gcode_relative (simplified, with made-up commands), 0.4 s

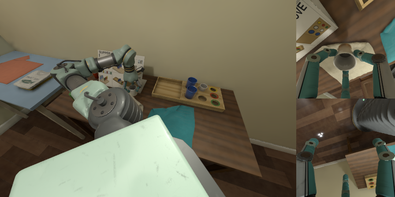R 394 -228 276, 0 1 -100, 0 100 1, 142, tips 0 -82 147, 71 41 147, -71 41 147. L 170 557 123, 0 0 -100, 67 -74 0, 48, tips 0 31 146, 29 -16 146, -28 -16 146. Base. Head 65 50. Camera 62 65 599, 26 59 -76, 91 -42 -1

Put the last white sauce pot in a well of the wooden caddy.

T1 G91 G1 X-3.9 Y4.9 Z2.2 A-0.2 B-0.2 C0.0 S142.1
T2 G91 G1 X-3.3 Y4.2 Z-1.9 A-0.3 B-0.3 C0.0 S33.8
M100 (base) 40.2 -29.0 -2.3
